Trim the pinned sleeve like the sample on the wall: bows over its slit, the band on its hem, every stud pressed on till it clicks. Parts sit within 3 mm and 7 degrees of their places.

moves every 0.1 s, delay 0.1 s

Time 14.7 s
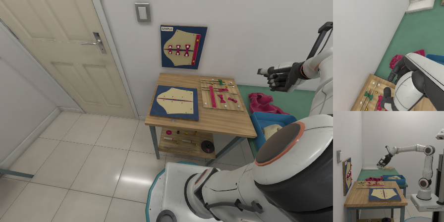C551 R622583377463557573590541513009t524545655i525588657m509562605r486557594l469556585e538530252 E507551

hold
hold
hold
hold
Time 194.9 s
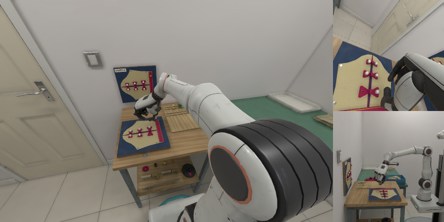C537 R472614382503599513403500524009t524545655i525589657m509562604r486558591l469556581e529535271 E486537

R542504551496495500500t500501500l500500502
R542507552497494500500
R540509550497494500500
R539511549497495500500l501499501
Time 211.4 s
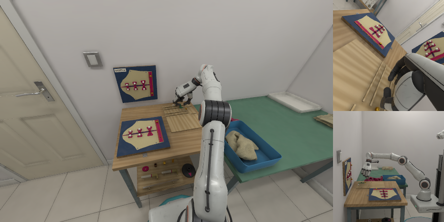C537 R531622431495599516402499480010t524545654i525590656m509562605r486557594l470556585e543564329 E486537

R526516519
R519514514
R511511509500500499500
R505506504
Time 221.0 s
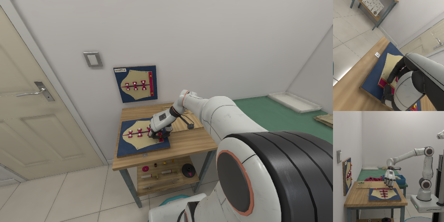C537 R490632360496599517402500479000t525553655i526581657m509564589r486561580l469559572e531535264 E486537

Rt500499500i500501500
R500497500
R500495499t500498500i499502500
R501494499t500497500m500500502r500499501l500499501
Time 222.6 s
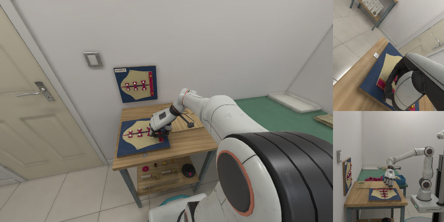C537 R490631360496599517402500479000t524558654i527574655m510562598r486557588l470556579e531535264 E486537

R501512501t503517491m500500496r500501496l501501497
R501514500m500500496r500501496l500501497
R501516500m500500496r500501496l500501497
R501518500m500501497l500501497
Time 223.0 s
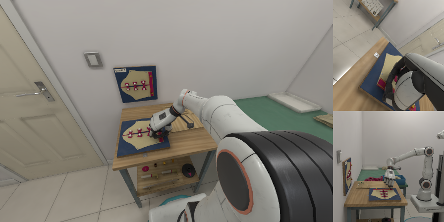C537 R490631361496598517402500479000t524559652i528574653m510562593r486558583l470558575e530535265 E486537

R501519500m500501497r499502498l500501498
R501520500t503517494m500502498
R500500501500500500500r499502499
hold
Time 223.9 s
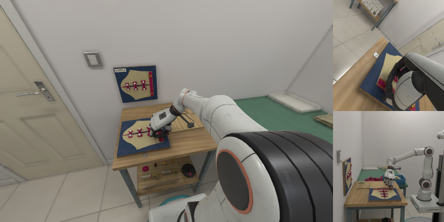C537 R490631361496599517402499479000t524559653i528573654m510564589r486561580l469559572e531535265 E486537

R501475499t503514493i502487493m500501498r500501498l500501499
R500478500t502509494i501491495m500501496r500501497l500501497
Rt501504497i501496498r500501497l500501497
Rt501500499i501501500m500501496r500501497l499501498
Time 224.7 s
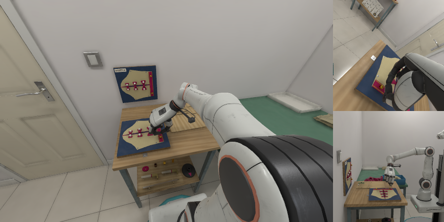C537 R490624360497599516402500478000t524557654i528576656m510565587r486561578l468560571e531535262 E486537

R506479524501501501500t500489501i497512501m499500511r500495510l502496510
R511481538502502501500m499500509r500498510l501498510
R514487550502502500500i499503500m500499507r500500506
R516493557503502500500m500500503r500500503l500501504
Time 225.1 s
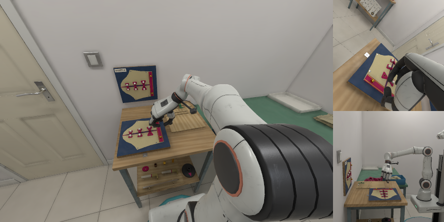C537 R493615371496598518402500479009t524546655i525588657m509564601r486556590l470555581e530535270 E486537

R517498562504503501500m500499502r499500502
R517501561505503501500t501501500m500499502
R517504560506503500500
R517506560506503500500t500501500
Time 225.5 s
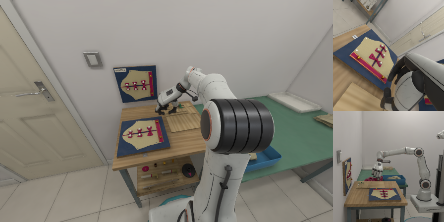C537 R500614397495598521402499483009t524545655i525588657m509562604r486557593l470556585e531539292 E486537

R516509560506503501500
R517511561506503501500
R517514560506503500500
R515516557506503500500
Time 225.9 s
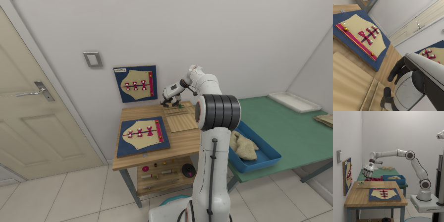C537 R507618424496596527401499487008t524546655i525588657m509562605r485557594l470556585e534549313 E486537

R513517551505502500500
R512517541505502500500
R508515528t500501500
R505512517
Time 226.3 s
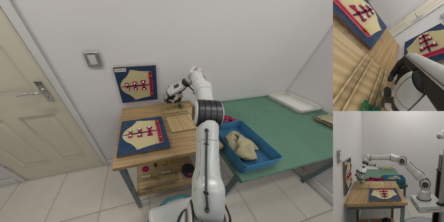C537 R513625446496595531401500490008t524546655i525588657m509562605r485557594l470556585e537565331 E486537

R502505508
hold
R500499499
hold
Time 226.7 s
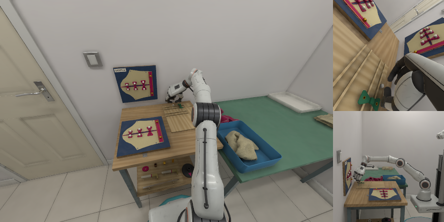C537 R514628451497594533400500490007t524546655i525588657m509562605r485557594l470556585e538570335 E486537

R499500499
R498502501501500501500
R497505502
R498507501
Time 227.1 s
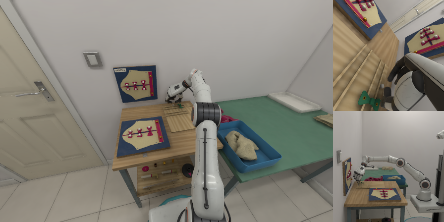C537 R514629451496594534400499490007t524546655i525588657m509562605r485557594l470556585e538570335 E486537

R499508500
R500508500
R500508499
R500507499
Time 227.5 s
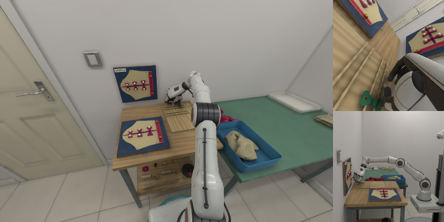C537 R513633452496594534400499490007t524546655i525588657m509562605r485557594l470556585e538570336 E486537

R500505499
R500503499
hold
Rt501502500i500498499
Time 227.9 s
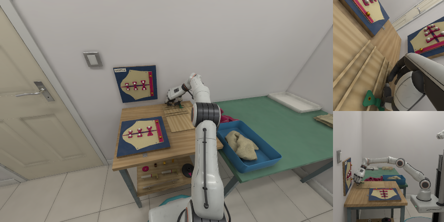C537 R513635452496594534400499490007t524547655i525588657m509562605r485557594l470556585e538570335 E486537

Rt500504500i500496500
Ri500496500
Rt500503500i500496500
Rt501503500i501496500
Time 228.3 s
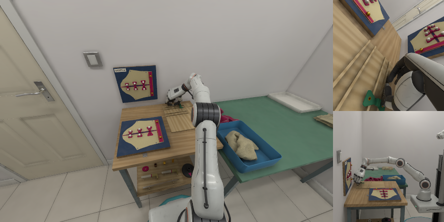C537 R513635452496594534400499490002t524550655i526585657m509562605r485557594l470556585e538570335 E486537

Ri501496500
Rt500503500i500496500
Rt501504500i500496500
Rt501499500i500500499
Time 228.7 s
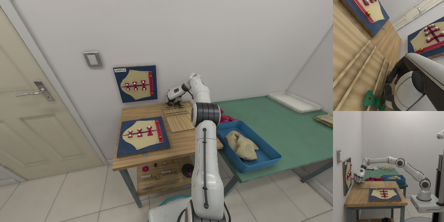C537 R513635452496594534400499490000t524552655i526581657m509562605r485557594l470556585e538570336 E486537

Rt501503498i501496497m500500499r500500499l501500498
Rt501507495i501492495m500499495r500500496l501500496
Rt501508496
Rt501509496i501492496m500500495r500500496l501501496
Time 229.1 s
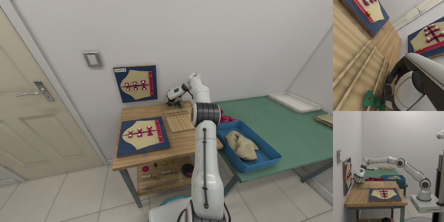C537 R513635452496594534400499490000t524552655i526580656m509561602r486557591l470556582e538570335 E486537

Ri502491496m500500495r500501496l501501496
Rt502510495i502490496r500501496
Rt502511494i502489495m500500496r500501496l500501497
Rt502512494m500500496r500501496l500501497
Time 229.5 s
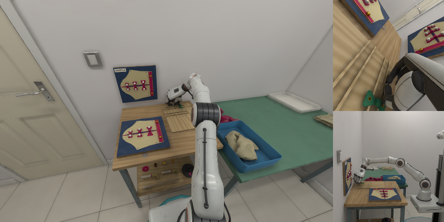C537 R513635452496594534400499490000t524552655i526579657m509561596r486557586l470557578e538570335 E486537

hold
Rm500501496r500501497l500501497
hold
Rm500501497r500502498l500501498
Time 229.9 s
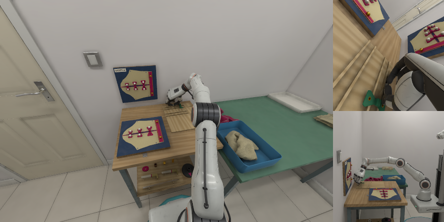C537 R513635452496594534400499490000t524552655i526579657m509562591r486558582l469559574e538570335 E486537

hold
Rm500501499r499502498l500500499
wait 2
R500490498
R498480496
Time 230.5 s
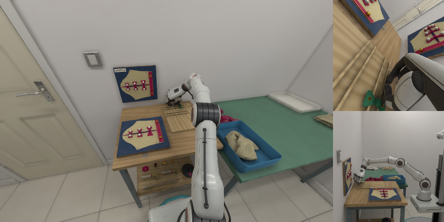C537 R513635452496594534400499490000t524552655i526579657m509564589r485560579l468559572e538570335 E486537

R491472481
R483471465
R478473453
R477480449
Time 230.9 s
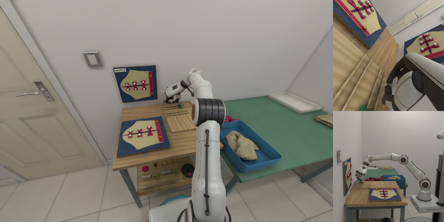C537 R508624442496594535400499491000t524552655i526579657m509564589r485560579l468559572e536561327 E486537

R474485445499500500500
R473489442
R472493439
R472495438499500500500
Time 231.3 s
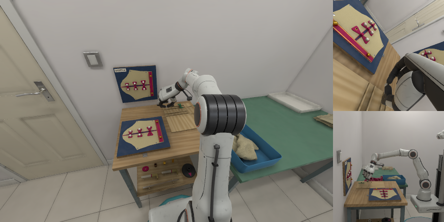C537 R497618418496593535400500491000t524552655i526579657m509564589r485560579l468559572e531544304 E486537

R471498438
R471501438
R472506440
R473508441
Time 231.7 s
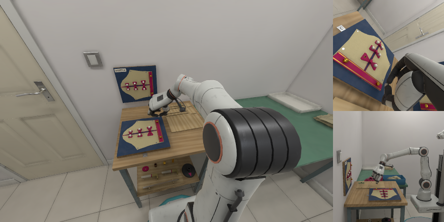C537 R484618391497593536400500492000t524552655i526579657m509564589r485560579l468559572e530536278 E486537

R475512447
R479516455
R487517470
R493515485
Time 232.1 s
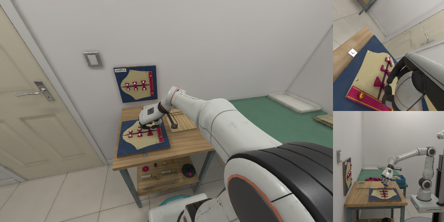C537 R474625369497593535400500492000t524552655i526579657m509564589r485560579l468559572e532536259 E486537

R497510494
hold
R501500500
R501500500
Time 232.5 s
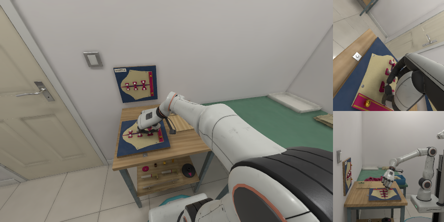C537 R473628367497594535400500491000t524552655i526579657m509564589r485560579l468559572e533536257 E486537

hold
R501501501
R502502503
R502503502
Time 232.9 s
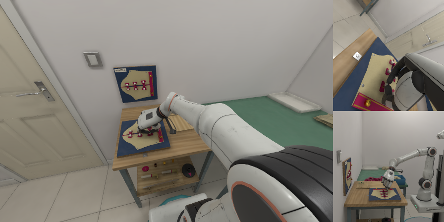C537 R473629367497594535400500491000t524552655i526579657m509564589r485560579l468559572e533536258 E486537

hold
R501501500
R500501500
R500502500
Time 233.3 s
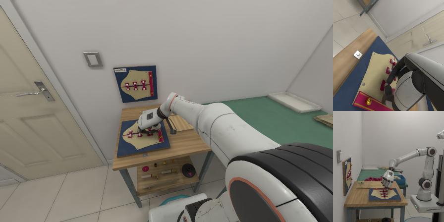C537 R474630368497594534400500491000t524552655i526579657m509564589r485560579l468559572e532536258 E486537

R500502500
R501501500
R501501499
R501502499
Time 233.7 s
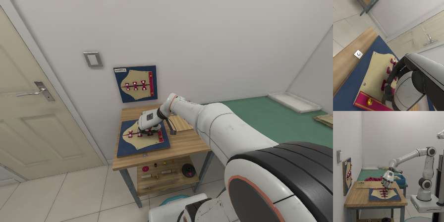C537 R474631368497594534400500491000t524552655i526579657m509564589r485560579l468559572e532536259 E486537

R500502500
R500503500
R500504500
R501499500
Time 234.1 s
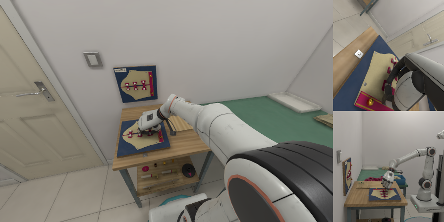C537 R473632368496594535400499491000t523552655i526579657m509564589r485560579l468559572e532536259 E486537

hold
hold
R500500500
hold
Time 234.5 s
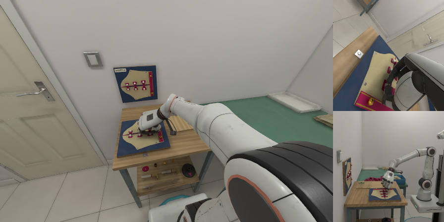C537 R474632368497594534400500491000t524552655i526579657m509564589r485560579l468559572e532536259 E486537

hold
Rt502510495i501492496
Rt501504498i501497498
R501499500t500499500i500501500
hold
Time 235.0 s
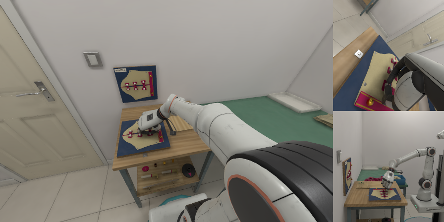C537 R474632368497594534400500491000t524552655i526580657m509564589r485560579l468559572e532536259 E486537

Rt500497500i500502500
Rt500497500i500503500
Rt500498500i499504500m500499504r500499502l500499502
Ri499502500m500499508r501495505l500500505
